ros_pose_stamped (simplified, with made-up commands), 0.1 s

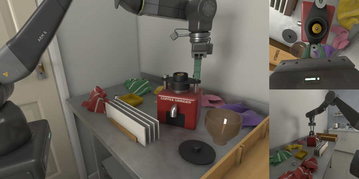R 735 -71 212, 0 0 -100, 61 79 0, 25. Base. Camera 306 -564 396, 31 88 -35, 93 -36 -7
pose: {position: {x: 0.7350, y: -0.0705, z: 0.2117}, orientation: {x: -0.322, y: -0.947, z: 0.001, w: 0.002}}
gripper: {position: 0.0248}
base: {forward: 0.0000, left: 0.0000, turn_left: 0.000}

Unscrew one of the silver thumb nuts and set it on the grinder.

pose: {position: {x: 0.7348, y: -0.0704, z: 0.2117}, orientation: {x: -0.230, y: -0.973, z: 0.001, w: 0.002}}
gripper: {position: 0.0157}
base: {forward: 0.0001, left: 0.0000, turn_left: 0.000}
